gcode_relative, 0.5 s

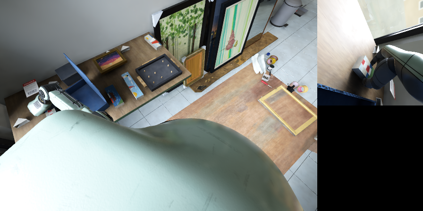R -26 781 30, 14 48 -87, -95 31 1, 32, tips 20 20 148, 20 91 150, 8 52 87, -13 48 77. Base. Camera 80 36 799, 35 25 -90, 58 -81 0

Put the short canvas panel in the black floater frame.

G91 G1 X0.2 Y0.1 Z19.0 A0.0 B0.0 C0.0 S17.1
M100 (thumb) -0.8 2.0 -0.3
M100 (index) 0.2 -1.2 -0.2
M100 (middle) 0.0 0.2 -6.8
M100 (ring) 0.0 1.1 -4.3
